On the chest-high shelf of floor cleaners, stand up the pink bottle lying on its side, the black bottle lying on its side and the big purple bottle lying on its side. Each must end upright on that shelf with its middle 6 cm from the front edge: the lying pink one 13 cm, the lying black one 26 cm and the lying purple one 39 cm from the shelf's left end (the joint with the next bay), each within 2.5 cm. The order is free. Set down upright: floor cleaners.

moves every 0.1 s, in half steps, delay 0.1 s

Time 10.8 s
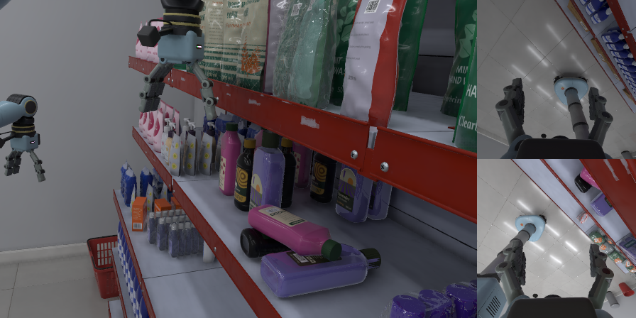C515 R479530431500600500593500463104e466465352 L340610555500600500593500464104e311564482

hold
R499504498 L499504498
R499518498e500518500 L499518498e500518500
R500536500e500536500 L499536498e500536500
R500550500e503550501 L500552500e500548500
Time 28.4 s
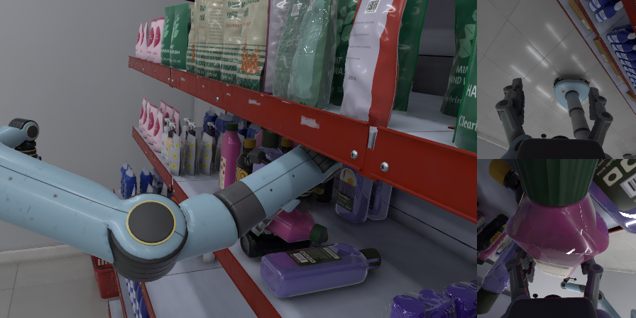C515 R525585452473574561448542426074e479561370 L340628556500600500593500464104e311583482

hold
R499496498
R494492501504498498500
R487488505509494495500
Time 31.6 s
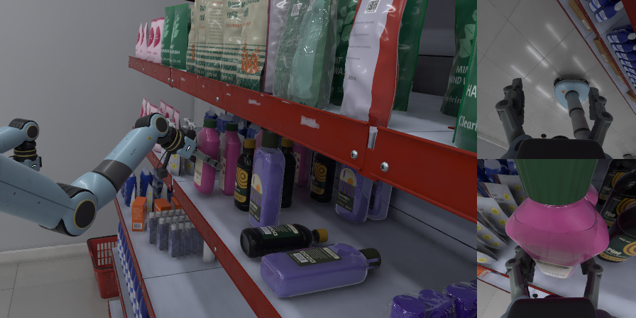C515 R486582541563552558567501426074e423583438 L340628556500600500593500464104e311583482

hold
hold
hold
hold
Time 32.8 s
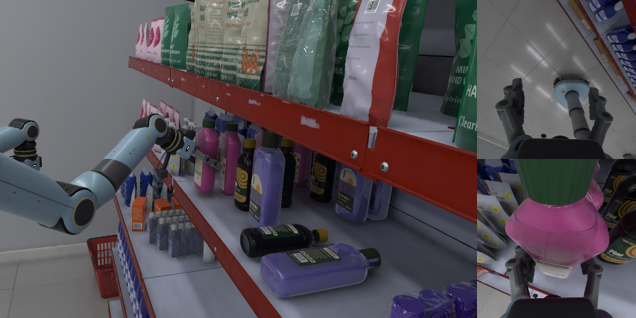C515 R486583541564551558567499426074e422582439 L340628556500600500593500464104e311583482

R499508498
R499508498
R499508498
R496508497
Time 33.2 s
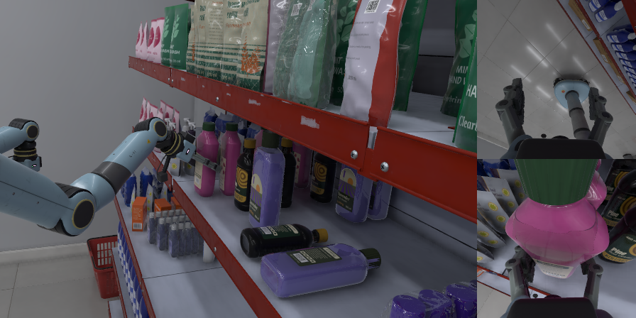C515 R486585541564551558567499426074e422583438 L340628556500600500593500464104e311583482

R499496498
R499496498
hold
hold
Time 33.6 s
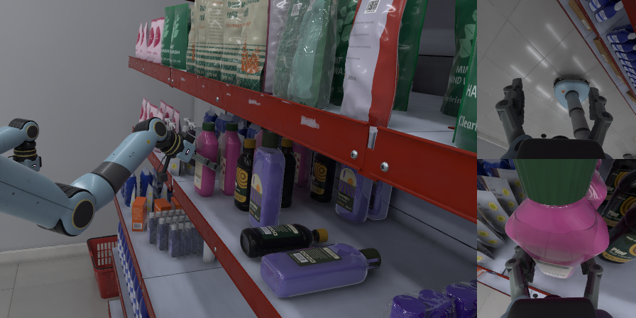C515 R486585541564551558567499426074e422583438 L340628556500600500593500464104e311583482

hold
hold
R499496498500500500528
R499498498
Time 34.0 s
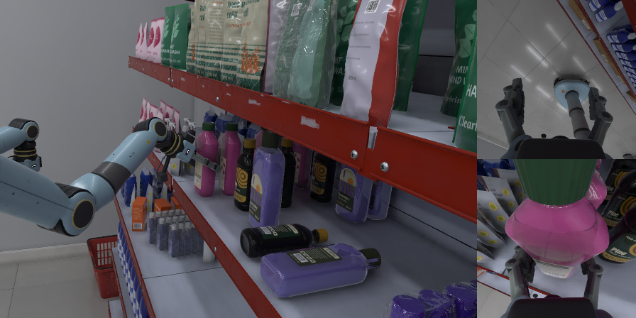C515 R486585541564551558567499426074e422583438 L340628556500600500593500464104e311583482

hold
hold
hold
R488500490500498500500
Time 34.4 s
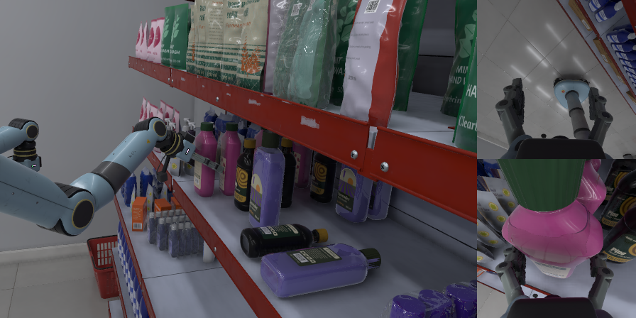C515 R486585541564551558567499426104e422583438 L340628556500600500593500464104e311583482

R471500475499496503500
R458502450497494506500
R456500426497494506500
R481500404498498508500
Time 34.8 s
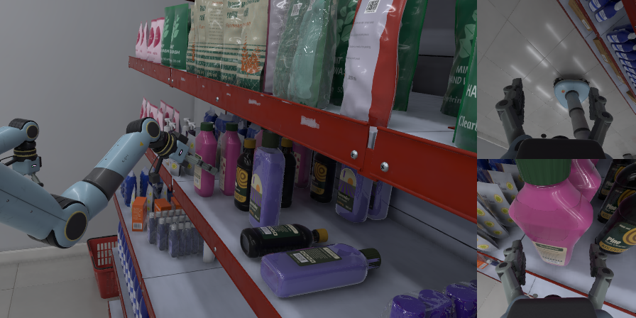C515 R480585534561553559570500428104e420588435 L340628556500600500593500464104e311583482

R518500389500504509500
R551498382502510508500
R564500382502514508486
R569498387501516506500
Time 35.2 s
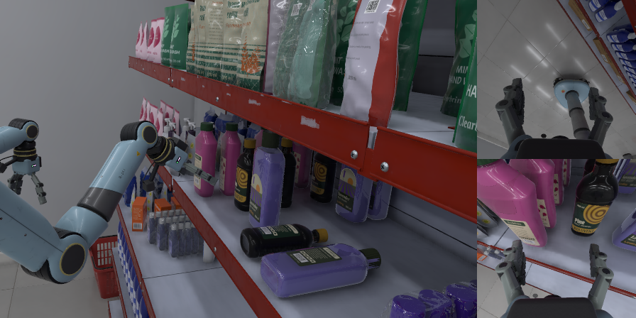C515 R484585512560556558567505426104e424599421 L340628555500600500593500464104e311583482

R572496387500516504500
R572496387500516504500
R573496386500516504500
R573498386498516505500
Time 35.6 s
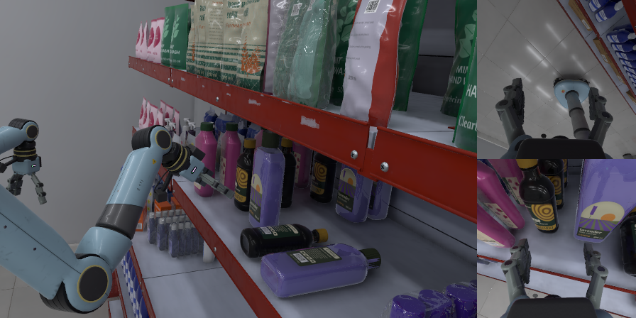C515 R498584490563557552559508420090e442600402 L340628556500600500593500464104e311583482

R576496387498516505500
R575500390498518505500
R573506394498518508500
R565512409497516511500
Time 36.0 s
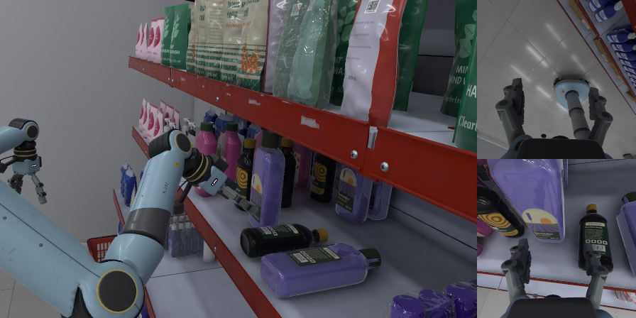C515 R513584468567560544549509413090e462589376 L340628555500600500593500464104e311583482

R556516427498516513500
R539516454499512512500
hold
hold
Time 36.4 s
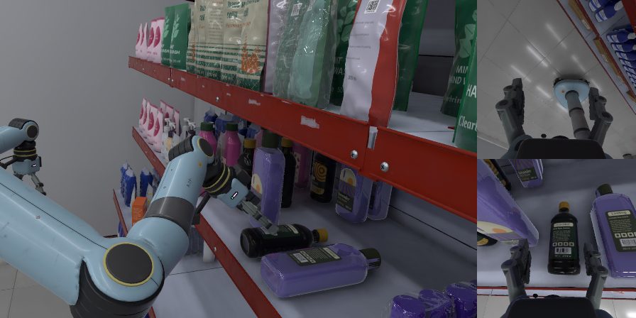C515 R524588455566565538540512409090e473572358 L340628555500600500593500464104e311583482

hold
hold
R520506496504498507500
R539512493507498517500
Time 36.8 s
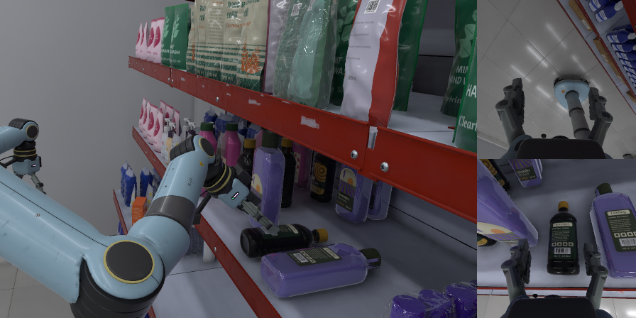C515 R523588455566565538540512409090e473571358 L340628555500600500593500464104e311583482

R545518494503502530500
R535522502496506540500
R521526509487504543500
R512526510478500543500
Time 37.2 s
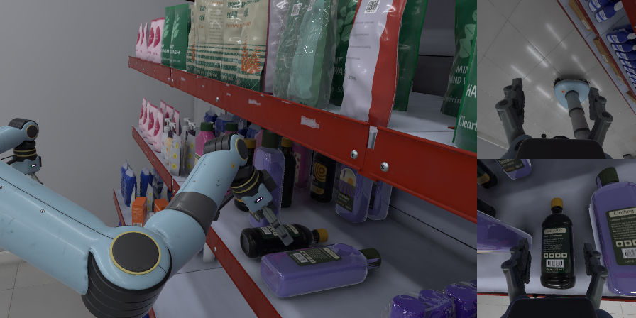C515 R532592455550579536534521408090e475569361 L340628555500600501593500464104e311583482

R506524506472498542500
R502522504470496541500
R504522503468494537500
R505522504469494535500
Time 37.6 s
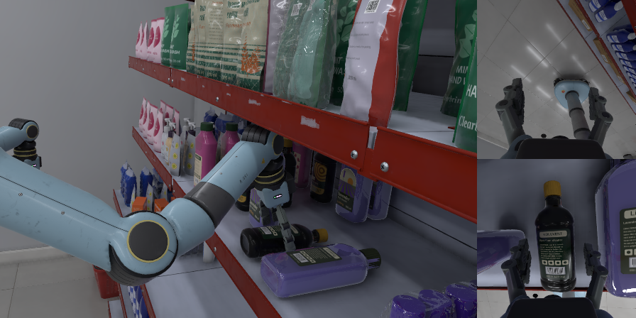C515 R533597456523595521532513406090e473573384 L340628555500600501593500464104e311583482

R505524504474496527500
R504524503477496521500
R502522499482498514500
R501516497486498507460
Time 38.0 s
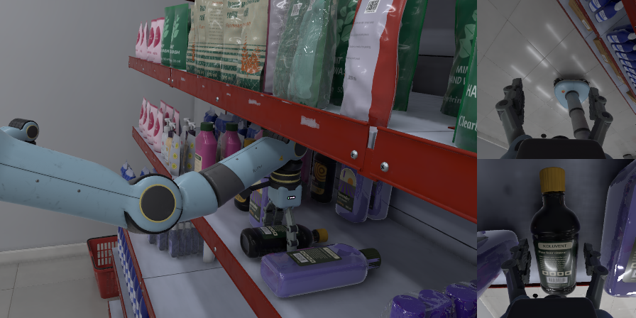C515 R534602457503600504534503406090e471564405 L340628556500600501593500464104e311583482

R500508496492498502460
R501502497497500499460
R501500497499500498460
R501500497499500498490
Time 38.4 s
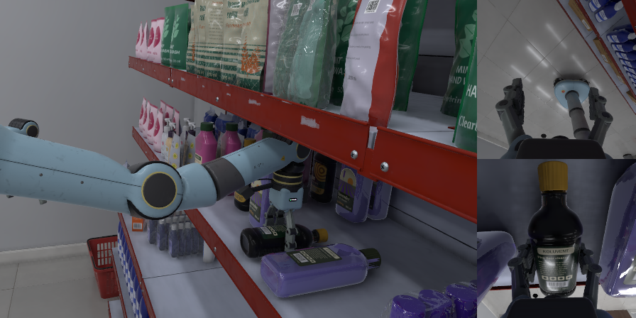C515 R534604457500600500535500406070e471560410 L340628555500600500593500464104e311583482

R501500497499500498490
R501498497500500500490
hold
hold
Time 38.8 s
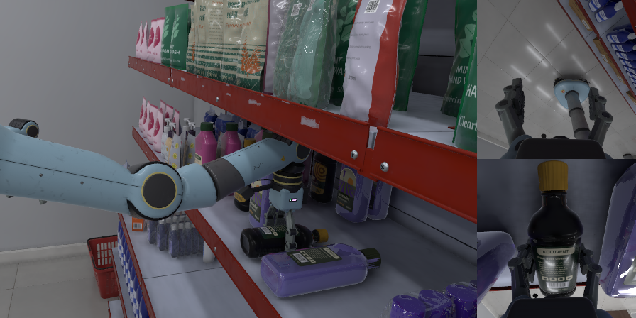C515 R534604457500600500535500406069e471560410 L340628556500600500593500464104e311583482

R500498500
hold
hold
R493490499505504502500
